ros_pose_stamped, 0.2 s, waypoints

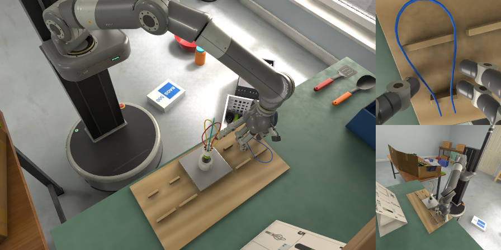R 708 334 37, -1 -3 -100, -36 -93 3, 49, tips 0 -37 176, 30 35 178, 0 35 178, -30 125 157. Base. Camera 930 -173 841, -43 36 -83, 62 78 2
pose: {position: {x: 0.7078, y: 0.3337, z: 0.0367}, orientation: {x: 0.983, y: -0.182, z: -0.003, w: 0.016}}
gripper: {position: 0.0493}
thumb: {thumb_x: 0.0000, thumb_y: -0.0373, thumb_z: 0.1757}
index: {index_x: 0.0303, index_y: 0.0352, index_z: 0.1783}
middle: {middle_x: 0.0000, middle_y: 0.0353, middle_z: 0.1780}
ring: {ring_x: -0.0303, ring_y: 0.1246, ring_z: 0.1569}
base: {forward: 0.0000, left: 0.0000, turn_left: 0.000}

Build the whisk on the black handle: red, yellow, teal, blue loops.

gripper: {position: 0.0403}
thumb: {thumb_x: 0.0000, thumb_y: -0.0323, thumb_z: 0.1757}
index: {index_x: 0.0303, index_y: 0.0302, index_z: 0.1783}
middle: {middle_x: 0.0000, middle_y: 0.0303, middle_z: 0.1780}
ring: {ring_x: -0.0303, ring_y: 0.1247, ring_z: 0.1568}
